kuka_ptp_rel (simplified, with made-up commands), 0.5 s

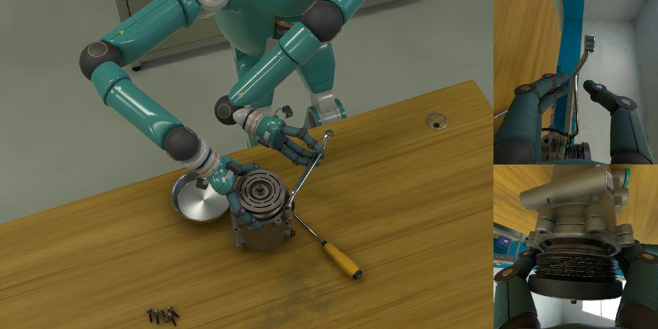R joints 83 88 -53 96 -61 50 45, 603 -255 155, 38 60 -70, -89 44 -10, 108, tips 0 -62 146, 12 64 147, -12 63 147. L joints 139 -17 -122 56 72 -115 -46, 525 -98 166, 73 68 -5, 4 4 100, 22, tips 0 20 146, 12 -19 147, -12 -19 147. Torso joints 373. Camera 1522 -479 1729, -54 12 -83, 28 96 -4

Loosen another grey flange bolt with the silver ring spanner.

R: GRIP(92.9)
L: PTP_REL {A1 0.10, A2 -0.07, A3 0.16, A4 -0.05, A5 0.00, A6 -0.13, A7 -0.08}
L: GRIP(2.9)
L: SET_thumb({thumb_x 0.0, thumb_y -11.4, thumb_z 0.0})
L: SET_index({index_x 0.0, index_y 9.1, index_z 0.0})
L: SET_middle({middle_x 0.0, middle_y 9.4, middle_z 0.5})
